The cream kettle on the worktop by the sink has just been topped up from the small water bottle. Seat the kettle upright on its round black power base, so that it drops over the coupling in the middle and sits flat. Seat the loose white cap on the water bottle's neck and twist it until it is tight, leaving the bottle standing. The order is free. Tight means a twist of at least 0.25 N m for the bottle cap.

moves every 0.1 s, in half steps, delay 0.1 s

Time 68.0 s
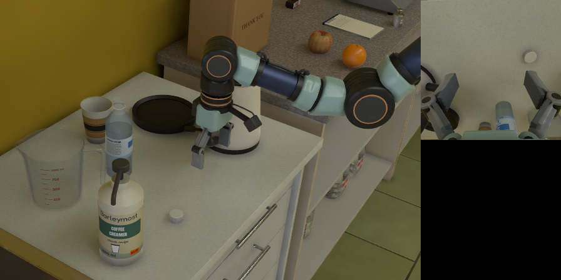C533 R517696543500600500447500415096e592652539

hold
R500494500
R500480500e500482500
R500464500e500464500
R500456500e500456500
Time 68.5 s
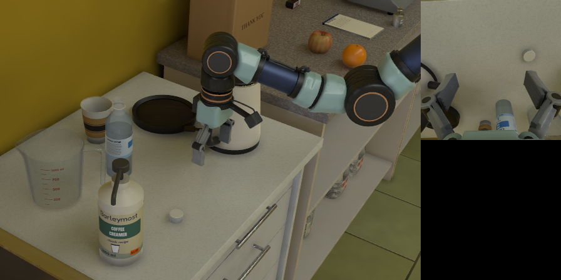C533 R517693543500600500447500415096e592651539

R500456500e500458500
R500462500e500460500
R500478500e502470499
hold
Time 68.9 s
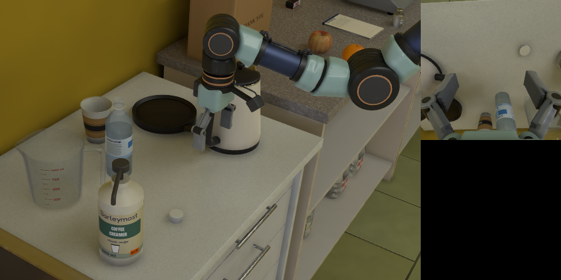C533 R517684543500600500447500415096e592642539

hold
hold
hold
R500496509500490500460
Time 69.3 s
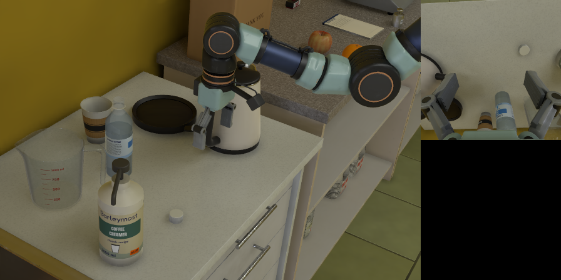C533 R517684543500600500447500415096e592640539

R500492520499480498460
R500486538498462496460
R501480555498444496466
R503474569499430494500
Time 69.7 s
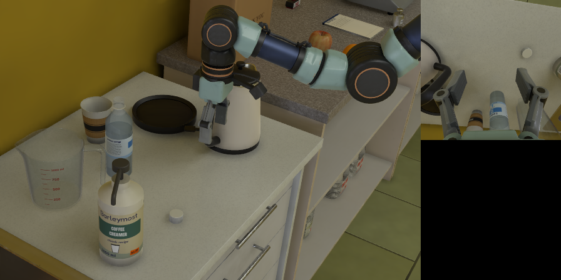C533 R517681549502600499467500405069e591639541

R505474577501422493500
R504474580501420493500
R505476583503418492500
R506478585506416493500
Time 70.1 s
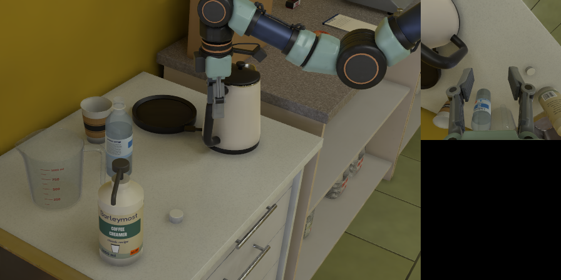C533 R518676566506600502526500403054e587635548

R508482584506418493500
R507486578504428494500
R507490567505438496500
R506496546505456497500
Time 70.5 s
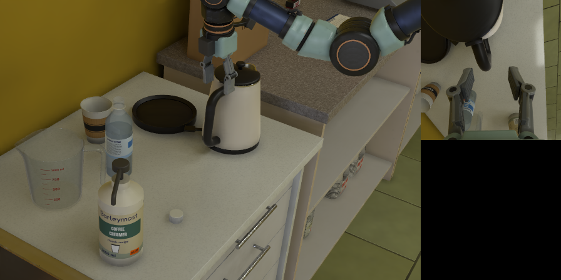C533 R520672585508599509575500433054e586632555

R504498527504474498500
R500498513502488499500
hold
R500500500
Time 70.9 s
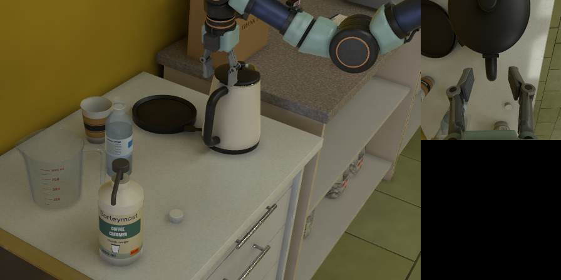C533 R520671590507599512585500448054e586632558

hold
R500502500
R500512500
R503526501
R506544504
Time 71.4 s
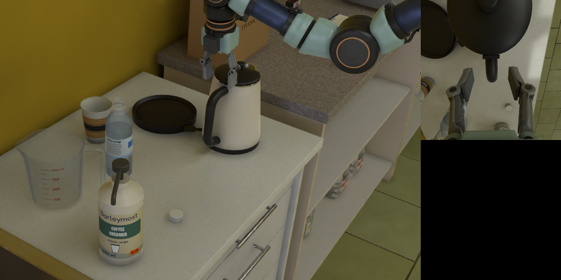C533 R520673590507599512585500447054e586632558

R505558506
R507556506
R505546506
R503536507
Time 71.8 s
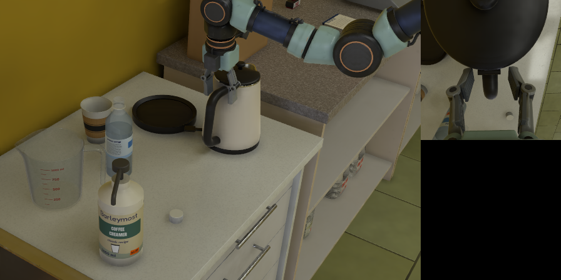C533 R522685591508599512585500447054e588634558

R503526505
R503514501
hold
hold
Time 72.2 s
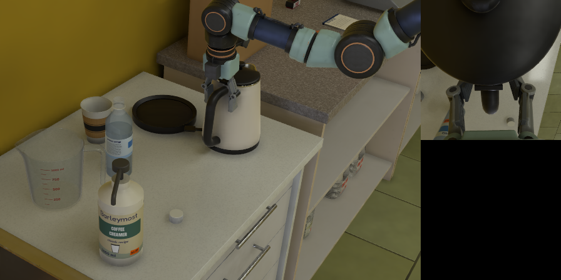C533 R522690592507599512585500447054e589635558

R500500500
R500500500500500500460
R500500500500500500460
R500500500500500500460
R500500500500500500460
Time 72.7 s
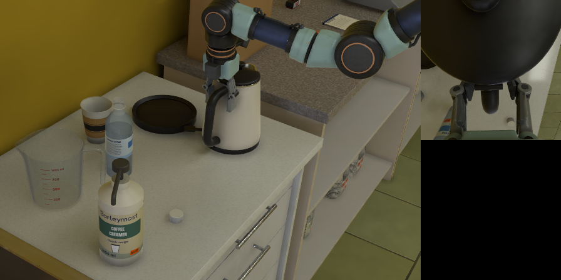C533 R522690592507599512585500447041e589635558

R500500500500500500465
hold
hold
hold
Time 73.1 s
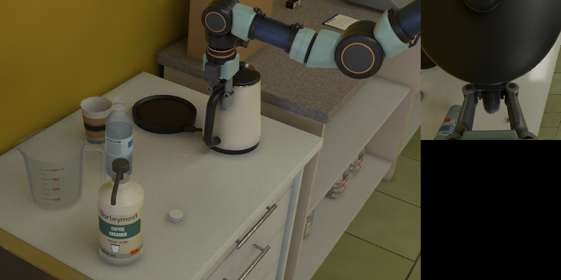C533 R522690592507599512585500447021e589635558

hold
hold
R500492500
R500482500
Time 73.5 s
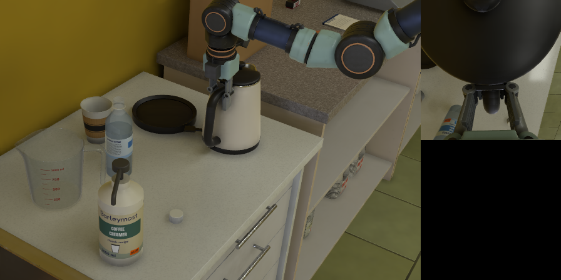C533 R522690592507599512585500447020e589635558

R498464501
R497450503
R496440502
R494446501
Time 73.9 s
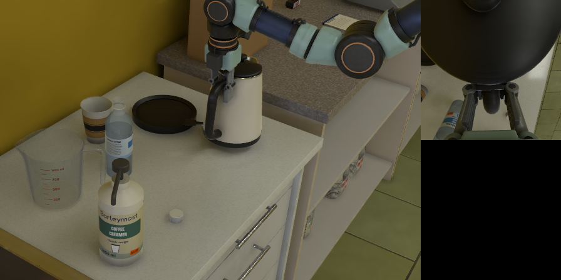C533 R522683592506599511585500447020e589635558

R486462502
R478482501
R465490501
R457492502
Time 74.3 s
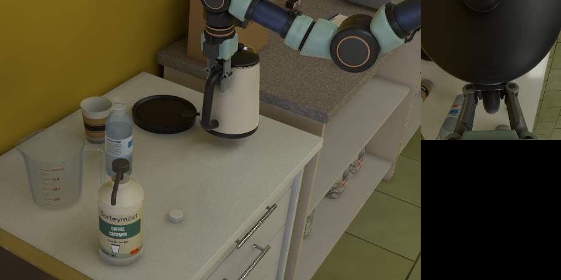C533 R519678592507599510585500447020e587632559

R461492502
R477492502
R490494502
hold
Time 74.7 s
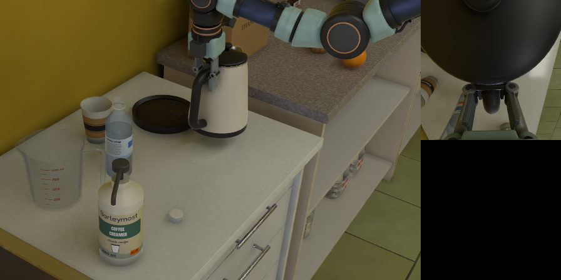C533 R512677592507599510585500447020e581625560

hold
R500492500505502497500
hold
R497494499505500496500
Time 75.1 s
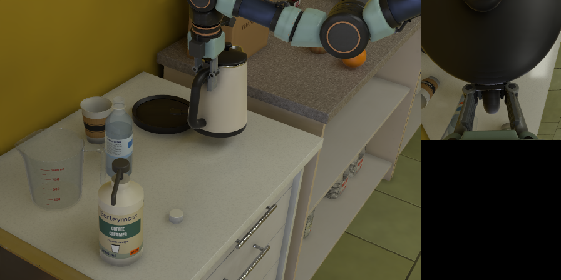C533 R512677592507599511585500447020e580625560

R498494501
hold
hold
hold
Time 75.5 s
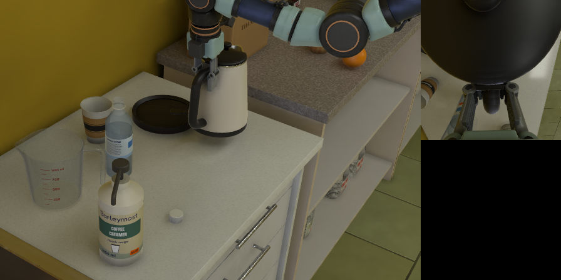C533 R512677592507599511585500447020e580624560

hold
R496492502
hold
hold
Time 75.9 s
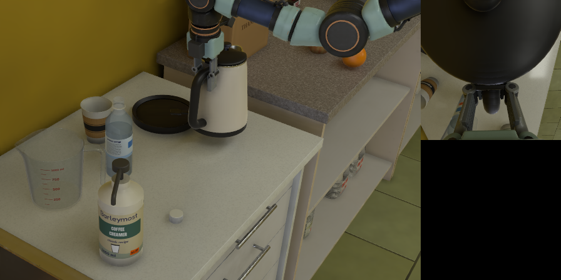C533 R512677592508599511585500447020e580624560

hold
B501500500
B509500500
B522500500
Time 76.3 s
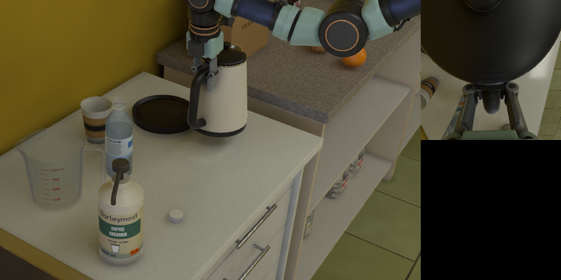C533 R512678592508599511585500447020e579624560

B537500500
B549500500
B555500501
B556500501
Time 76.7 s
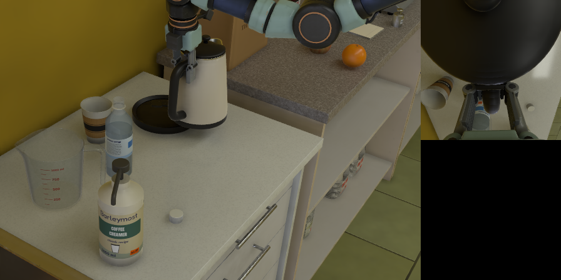C533 R497677602507599511585500447020e567624568

B550500500
B541500500
B527500500
B512500500
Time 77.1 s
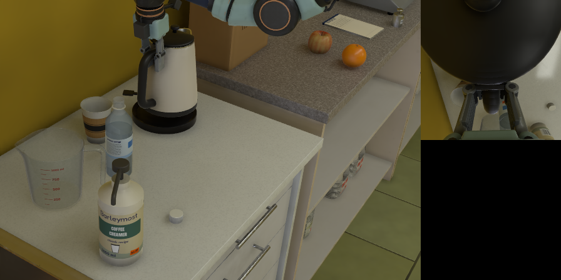C533 R479677613507599511585500447020e548624579

hold
hold
hold
hold
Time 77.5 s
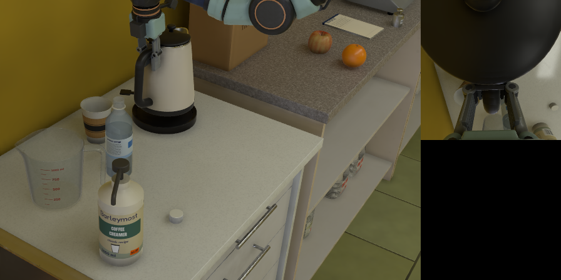C533 R478677613508599511585500447020e546624581

hold
R498502501
R496512502
R495518504505502497500
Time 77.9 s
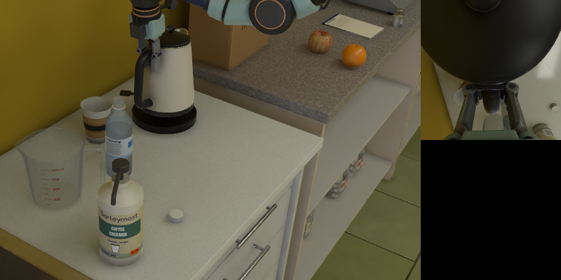C533 R478679613508599511585500447020e546624581

R495520504
R498516501
R500514500
R500510500
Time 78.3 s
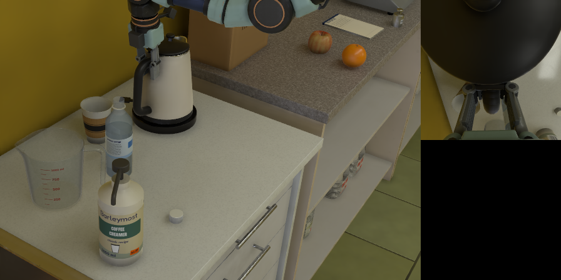C533 R478684614508599512584500446020e545623581

R498506501
hold
hold
R501506502498500501533
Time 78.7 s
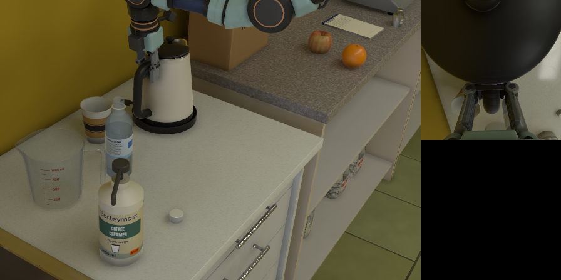C533 R478686614508599513584500446020e545623581

hold
hold
hold
hold
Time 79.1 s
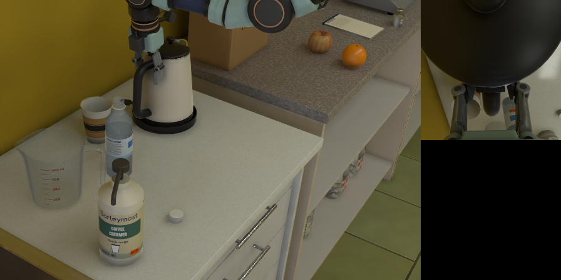C533 R478687614507599512584500446051e545623581

hold
hold
hold
R500498500
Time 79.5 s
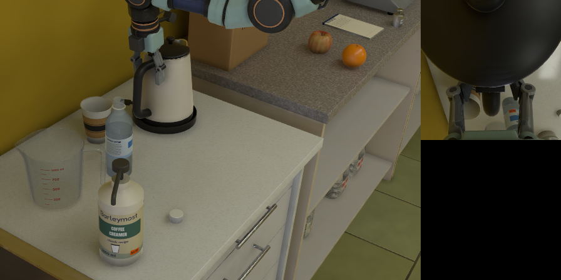C533 R478687614508599512584500446054e545623581

R499488498
R497472495
R494450492
R492434488500498500500
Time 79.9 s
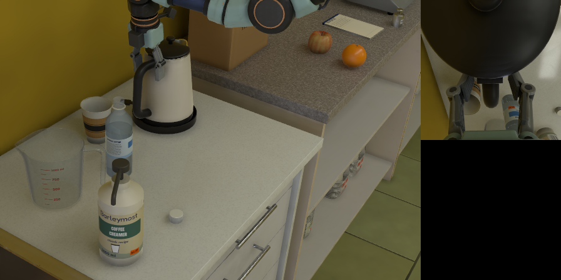C533 R477682613508599512584500446054e545624581

R496436471501488502500
R502456453499476503500
R513478428498462505500
R521498411496454506500
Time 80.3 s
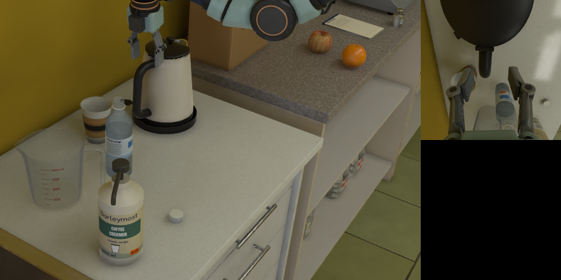C533 R477670605503599513590502457054e546626577

R529520401495452504500
R530530402495456503500
R532540402496458500500
R532542406495462498500
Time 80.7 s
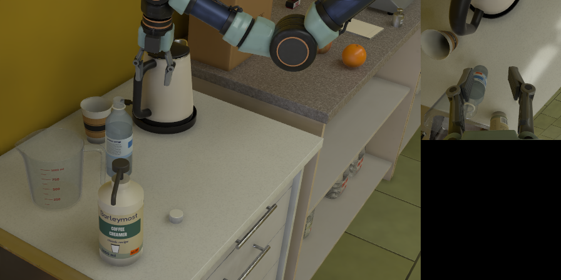C533 R483674584496599510599505491054e556638568

R531546409495464498500
R529548410495466498500
R526552409495466498500
R523552412495468498500
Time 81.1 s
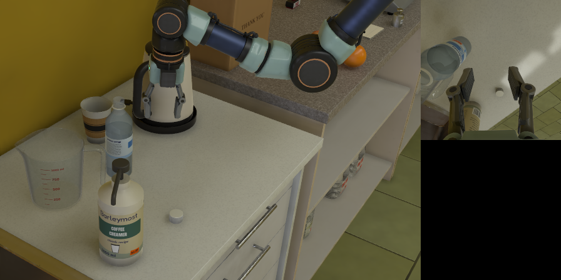C533 R490685563495600506598504518054e566645559

R525554411494468496500
R523554412496470495500
R522556410496470495500
R522554413497470497500
